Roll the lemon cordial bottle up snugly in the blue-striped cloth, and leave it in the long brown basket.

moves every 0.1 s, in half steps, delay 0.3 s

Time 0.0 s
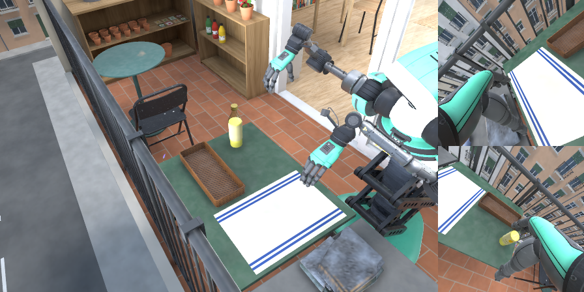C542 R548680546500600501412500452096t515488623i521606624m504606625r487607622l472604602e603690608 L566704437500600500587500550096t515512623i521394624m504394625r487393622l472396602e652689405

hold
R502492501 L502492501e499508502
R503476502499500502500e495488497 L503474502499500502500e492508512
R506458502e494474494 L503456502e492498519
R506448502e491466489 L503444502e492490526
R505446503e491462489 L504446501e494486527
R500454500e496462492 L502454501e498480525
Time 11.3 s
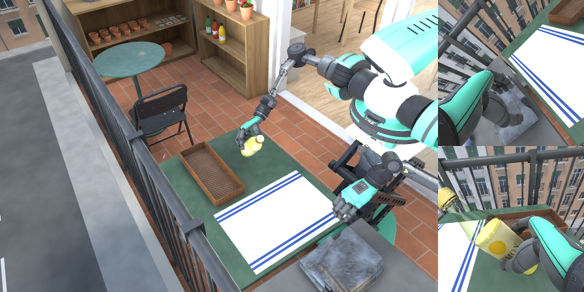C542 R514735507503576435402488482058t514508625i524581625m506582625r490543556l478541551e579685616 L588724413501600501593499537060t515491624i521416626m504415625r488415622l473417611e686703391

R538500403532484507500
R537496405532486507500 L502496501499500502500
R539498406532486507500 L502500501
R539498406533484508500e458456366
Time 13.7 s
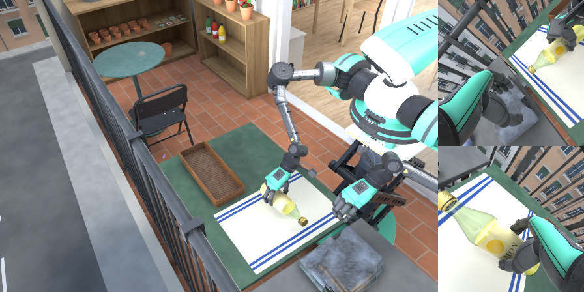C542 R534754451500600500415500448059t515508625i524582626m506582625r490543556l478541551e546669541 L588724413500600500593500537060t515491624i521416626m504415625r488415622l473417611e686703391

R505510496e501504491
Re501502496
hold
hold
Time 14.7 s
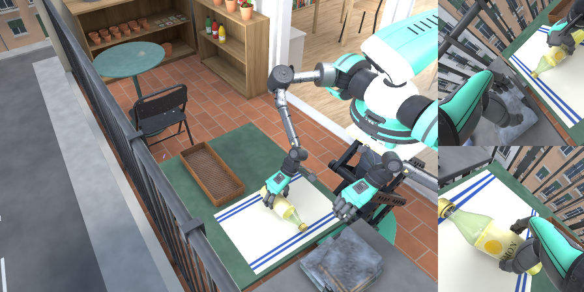C542 R535758451500600500415500448060t514508624i523582626m506583625r490543556l478541551e546671539 L588724413500600500593500536060t515491624i521416626m504415625r488415622l473417611e686703391

R503498502t501493500i500507500m500507500r500498502l500499502
R503496502t501491500i500511500m500512500r500497504l501497503
R502488501t501494500i500508500m500509500r500498507l500498505
R500476500m500504500
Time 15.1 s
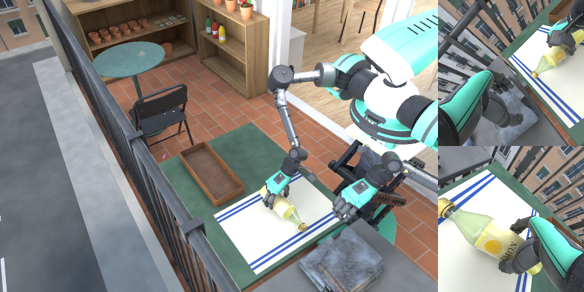C542 R535758451500600500415500448064t514505624i524585626m506585625r490543556l478541551e546671539 L588724413500600500593500536060t515491624i521416626m504415625r488415622l473417611e686703391

R499454502t500501500r500500504l501499503
R499440502t500501500l501500502e504464512
R502456501r500500502
Rr500500502l500500501
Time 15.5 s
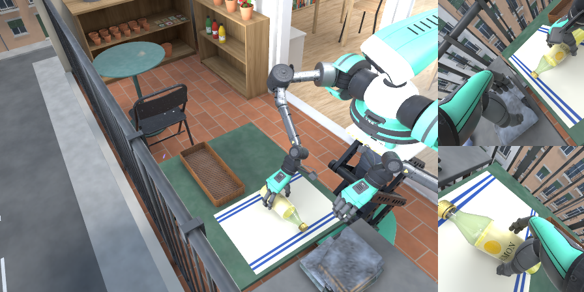C542 R535756451500600500415500448083t515497624i524595626m506596625r490540562l478539556e546670540 L588724413500600500593500537060t515491624i521416626m504415625r488415622l473417611e686703391

R500498500l500500501
Rl500500501
hold
hold
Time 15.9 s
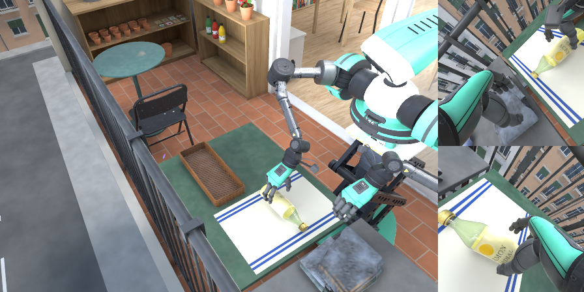C542 R536748451500600500415500448082t515498624i524595626m506596625r490540565l479539558e546665542 L588724413500600500593500536060t515491624i521416626m504415625r488415622l473417611e686703391

R512480511t500505500i500496500m500494500 L499514516
R525466524500498500500t500511500i500490500m500489500 L494532534
R539470546500494500500t500505500i500499500m500498500 L490550551
R548488568502490501500t501517500i500493500m500492499r500500498l500501498e498482564 L486558560
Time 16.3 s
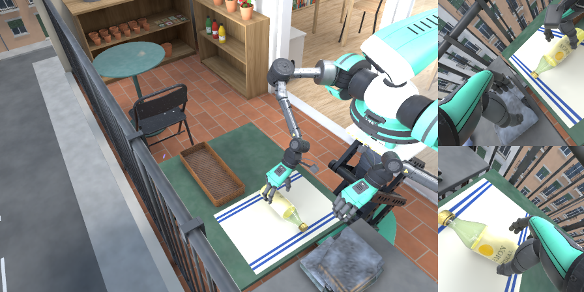C542 R535748451500600500415500448082t515498624i524595626m506596625r490540566l479539559e546665542 L588724413500600500593500537060t515491624i521416626m504415625r488415622l473417611e686703391

R551506582503486499500t500502500i500498500m500496500r500500501l500500501e498492571 L484564567
R550518584501486498500t500500499r500500501e499502577 L484564567
R546526582501486498500t500496500i500499500e501512570 L488562557
R545530573501486498500 L492560548
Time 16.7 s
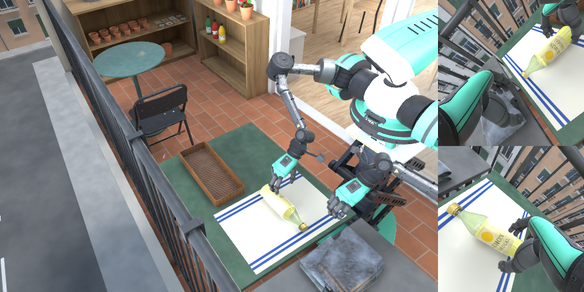C542 R543742460499600500417499445065t515509625i524589626m506588625r490540565l479539559e546662551 L586733422500600500593500536060t515491624i521416626m504415625r488415622l473417611e682709393

R537538556501490498500e500540553 L498558535
R527546539500494500500e498548535 L503556524
R516550523e497542512 L506550513
R512548511e496536499 L506544506
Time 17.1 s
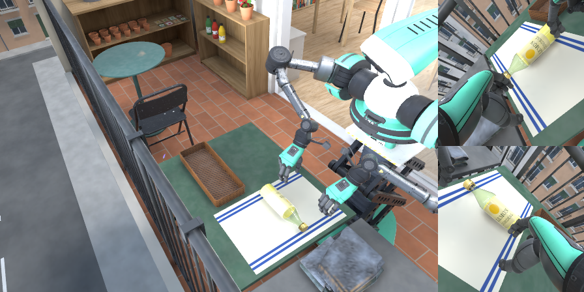C542 R553747476500600500423500436060t515509625i524585626m506584625r490540566l478539560e547664566 L583747434500600500593500536060t515491624i521416626m504415625r488415622l473417611e676719397

R510548507e496546499 L509544504
R507540504 L507536504
R503524502 L503522502
hold
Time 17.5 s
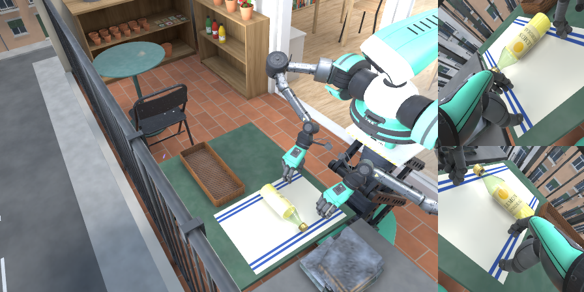C542 R557757482500600500425500434060t515509625i524585626m506584625r490540566l478539560e546673571 L584758438500600500593500536060t515491624i521416626m504415625r488415622l473417611e678722400

hold
L502500501
R502500501
R502502501 L500504500
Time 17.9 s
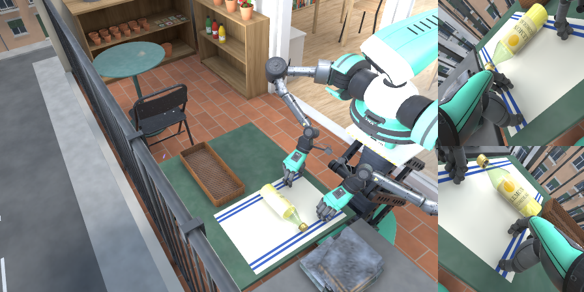C542 R558763483500600500425500434060t515509625i524585626m506584625r490540566l478539560e546678570 L585763438500600500593500536060t515491624i521416626m504415625r488415622l473417611e680723401

R500506500 L500506500
R500508500 L500508500
R500508500 L502508501
R500510500m500501500 L502510501i500499500
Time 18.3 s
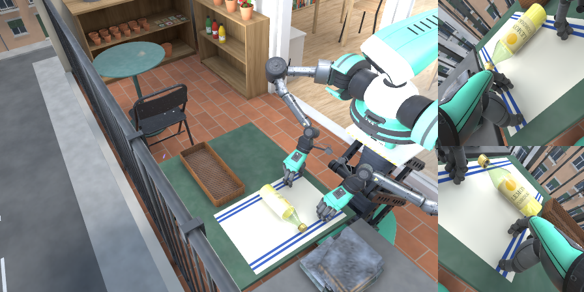C542 R558763483500600500425500434060t515509625i524585626m506584625r490540566l478539560e546678570 L585763438500600500593500536060t515491624i521416626m504415625r488415622l473417611e680723401

Ri500500499
L500510500
Rm500502501
Rt500500499
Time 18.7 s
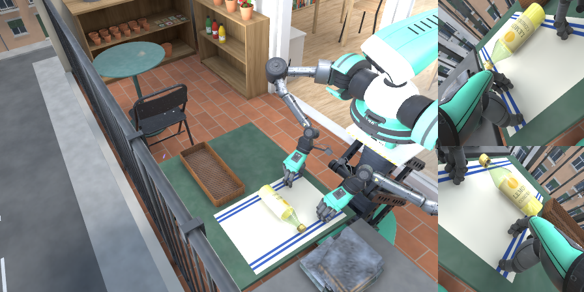C542 R558764483499600499425499434060t515509625i523584626m506583625r490540566l478539560e546679570 L585764438499600500593501536060t515491624i521416626m504415625r488415622l473417611e680723401

R501508503 Lt500499500
hold
Rt500504501i500496501m500498501 Lt500497500i500502499m500503500r500503500l499495498
R498508499t500506501i500494501m500496501 L498510499t500494500i500504500m500505500r500505500l499498498
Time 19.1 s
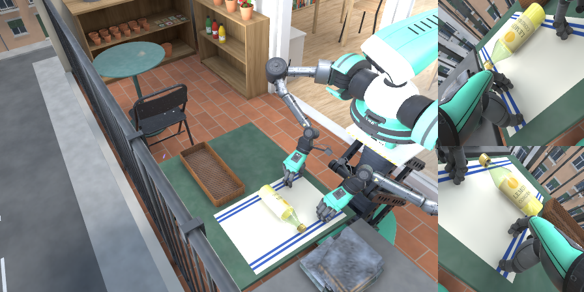C542 R558764483500600500425500434060t515509624i523584625m506583625r490540566l478539560e546679570 L585764438499600500593501536060t515491624i521416626m504415625r488415622l473417611e680724401

R497508498m500495500 L497508498i500505500r500505500
R495508497t500505500i500495500m500495500 L495508497i500505500m500504500r500505500
R495508497i500495500m500495500 L493508496t500495500i500505500m500504500r500505500l500504500
R495508497t500504500i500495500m500495500 L493508496i500505500m500504500r500505500l500506500
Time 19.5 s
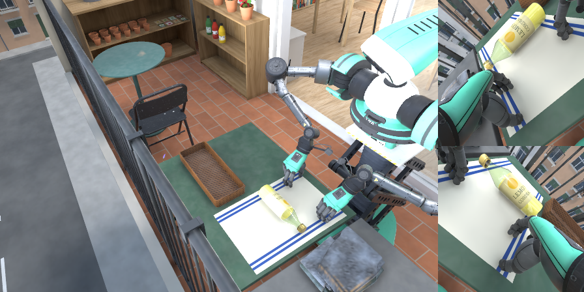C542 R558764483499600499425499434058t515510624i523582626m506583625r490540566l478539560e546679570 L585764438499600500593501536058t515491624i521418625m504417625r488418622l473415610e680724401

R495508497t500505500i500494500m500495500 L493508496t500495500i500505500m500504500r500505500l500506500
R495508497i500494500m500495500 L495508497t500495500i500505500m500504500r500505500l500505500
R495508497t500505500i500494500m500495500 L495508497i500505500m500504500r500505500l500505500
R495508497t500505500i500494500m500495500 L493508496t501495500m500504501r500505500l500505500
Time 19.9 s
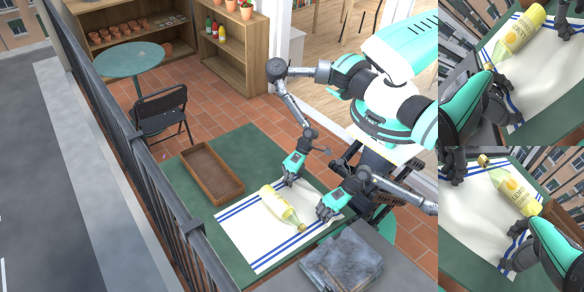C542 R557764482499600499425499434049t515513625i523577626m506577625r490540566l478539560e546679570 L584764438499600500593500536050t515487624i521423625m504422625r488424622l473419609e679724401

R495508497t500505500i500494500m500495500 L493508496t501495500i500504500m500504501r500505500l500505500
R495508497t500506500i500493500m500495500 L493508496t501494500i500504500m500504500r500505500l500505500
R495508497t501506500i500493500m500495500 L493508496t500494500i500504500m500504500r500505500l500505500
R495508497t501506499i500493499m500495500 L493508496i500504500m500504500r500505500l500505500
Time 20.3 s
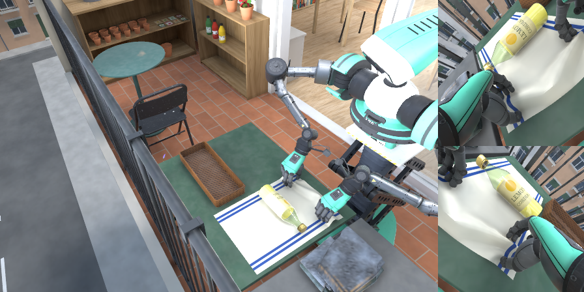C542 R556764481500600499425499434040t515516625i523571626m506571625r490540566l478539560e546679569 L582764437500600500593500536043t514485624i521428625m504427625r488430622l473426609e678724401

R495508497t500506499i500493499m500495500 L493508496t500494500i501504500m500504500r500505500l500505500
R495508497t500506500i500493500m500495500 L493508496t501493500i501504500m500504500r500505500l500505500
R497508498i500495500m500495500 L493508496i500504500m500504500r500505500l500505500
R497508498t500504500i500494500m500495500 L493508496t501492499i500504500m500504500r500505500l500505500
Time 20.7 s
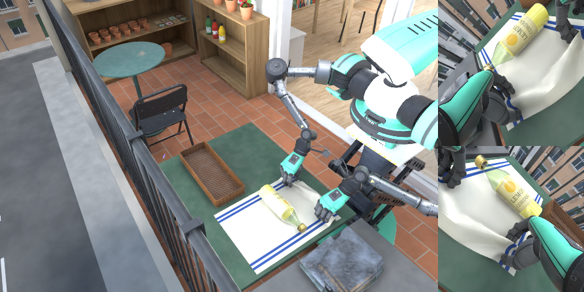C542 R555764480499600499425499434028t515521625i523564626m506564625r490540566l478539560e545678568 L581764437500600500593500536035t514482625i520433625m504433625r488437622l472432609e677724401

R497510498t500505500i500494500m500495500 L492508497t501491499i500504500m500504500r500505500l500505500
R495508497t500506500i500494500m500495500 L492508497i500504500m500504500r500505500l500505500
R495508497t500506500i500493499m500495500 L493508496t500494500i500504500m500504500r500505500l500505500
R495508497t500506500i500493499m500495500 L493508496t500494500i500504500m500504500r500506500l500505500
